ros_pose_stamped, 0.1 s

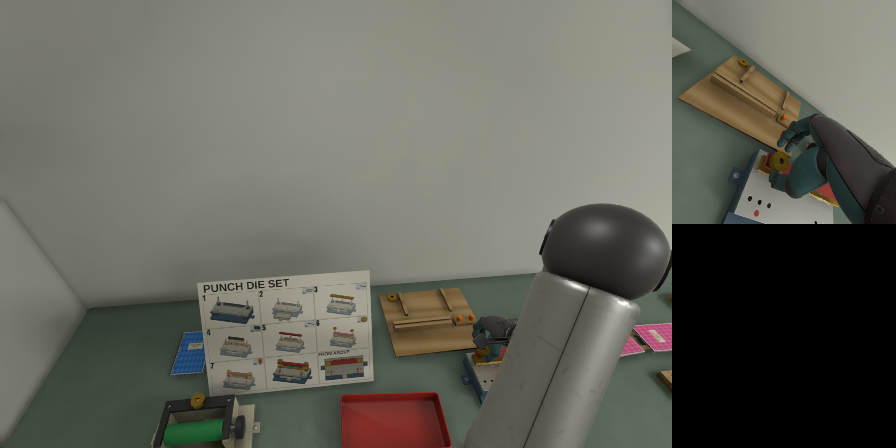R 437 -272 105, 0 -1 -100, 100 -8 0, 36, tips 15 21 124, 24 72 125, 6 72 125, -10 40 66, -21 39 59. Base. Camera 27 143 845, 79 -8 -61, -10 -100 0
pose: {position: {x: 0.4370, y: -0.2724, z: 0.1053}, orientation: {x: 0.735, y: 0.678, z: -0.002, w: 0.003}}
gripper: {position: 0.0359}
thumb: {thumb_x: 0.0155, thumb_y: 0.0213, thumb_z: 0.1242}
index: {index_x: 0.0239, index_y: 0.0722, index_z: 0.1252}
middle: {middle_x: 0.0064, middle_y: 0.0722, middle_z: 0.1249}
ring: {ring_x: -0.0095, ring_y: 0.0402, ring_z: 0.0659}
little: {little_x: -0.0209, little_y: 0.0395, little_z: 0.0594}
base: {forward: 0.0000, left: 0.0000, turn_left: 0.000}

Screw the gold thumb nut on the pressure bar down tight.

pose: {position: {x: 0.4361, y: -0.2714, z: 0.1047}, orientation: {x: 0.531, y: 0.847, z: -0.001, w: 0.003}}
thumb: {thumb_x: 0.0153, thumb_y: 0.0215, thumb_z: 0.1242}
index: {index_x: 0.0240, index_y: 0.0727, index_z: 0.1253}
middle: {middle_x: 0.0065, middle_y: 0.0724, middle_z: 0.1250}
ring: {ring_x: -0.0096, ring_y: 0.0403, ring_z: 0.0655}
little: {little_x: -0.0215, little_y: 0.0395, little_z: 0.0588}
base: {forward: 0.0000, left: -0.0001, turn_left: 0.000}
